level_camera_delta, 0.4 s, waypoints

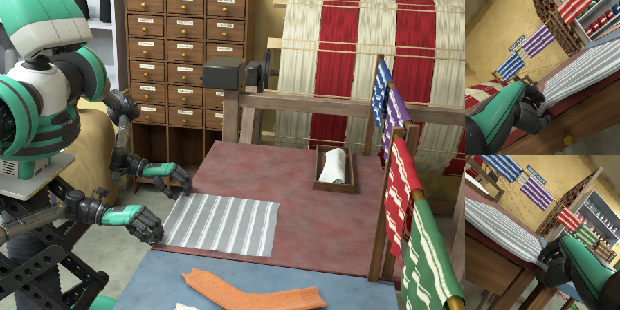R -182 712 1125, 65 75 -13, 73 -66 -14, 19, tips 15 32 124, 21 65 125, 4 67 125, -13 67 122, -28 69 109. L -134 712 1372, 61 78 -11, -77 62 14, 24, tips 15 -28 124, 21 -67 125, 4 -67 125, -13 -68 122, -28 -69 109. Base. Camera 1513, 1 39 92, 100 -3 0

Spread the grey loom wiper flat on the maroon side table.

R501501499500500501505t500496501i500501500m500500500r500500500l500500500 L501501500500500500502t500502500i500500501m500500500r500499500l500499500 B500500500
